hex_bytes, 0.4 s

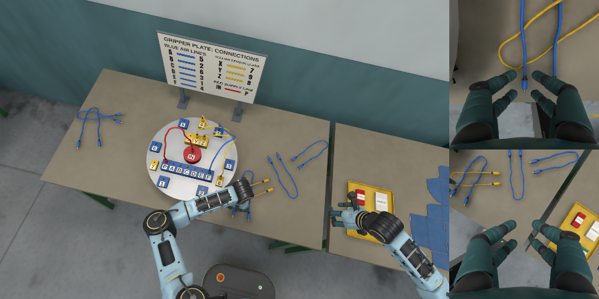R 474 904 176, -10 93 37, 94 -4 34, 23, tips 19 -19 131, 19 20 131, -19 20 131, -19 -20 131. L 125 1102 240, 0 100 0, 96 0 -26, 23, tips 19 20 131, 19 -19 131, -19 -19 131, -19 20 131. Base. Camera 1939, 6 91 41, 100 -7 0

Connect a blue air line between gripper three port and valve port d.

800800800800800800CAD8008008008008008008008008008008008007458079278017FD80ED4C8007F37FE8008088018008088018007F8801800800800
